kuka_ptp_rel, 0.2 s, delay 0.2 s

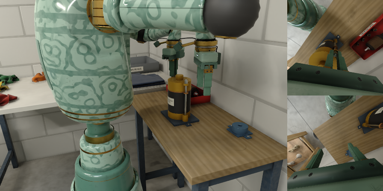R joints 89 67 -93 136 -130 105 56, 326 -262 1010, -1 -1 -100, 34 94 -1, 80. L joints 71 23 -77 113 116 -126 -112, 377 59 978, -1 0 -100, 88 47 -1, 12. Torso joints 378. Base. Camera -77 -857 1243, 29 89 -34, 94 -33 -4

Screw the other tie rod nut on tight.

R: PTP_REL {A1 0.01, A2 0.04, A3 0.01, A4 0.06, A5 0.00, A6 0.00, A7 0.01}
L: PTP_REL {A1 0.09, A2 0.00, A3 -0.09, A4 0.05, A5 -0.01, A6 0.08, A7 0.26}
L: GRIP(23.1)
